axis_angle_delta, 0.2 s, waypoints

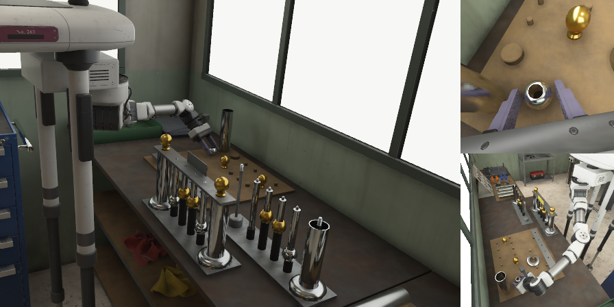R 842 260 853, 30 -64 -70, -91 -42 0, 53. Base. Camera -270 -1229 1563, 59 72 -36, 79 -60 9

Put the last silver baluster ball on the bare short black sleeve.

position: -0.1 0.0 0.1; rotation: 0.95 0.13 -0.27 0.1; gripper: 1.3
base: 0.0 0.0 0.0
